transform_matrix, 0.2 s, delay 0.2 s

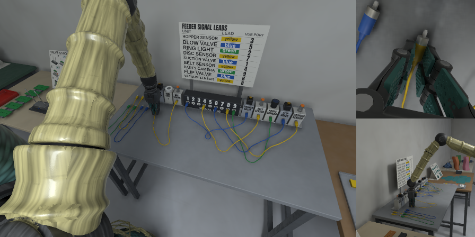R 776 51 27, 0 0 -100, 22 -98 0, 13. Base. Camera 114 -407 722, 64 30 -70, 37 -93 -7
matrix: 0.976 0.218 0.004 0.776 0.218 -0.976 -0.003 0.051 0.004 0.004 -1.000 0.027; gripper: 0.013
base: 0.000 0.000 0.000

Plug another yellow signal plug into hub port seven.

matrix: 0.984 0.179 -0.004 0.785 0.179 -0.984 0.001 -0.021 -0.004 -0.002 -1.000 0.073; gripper: 0.000
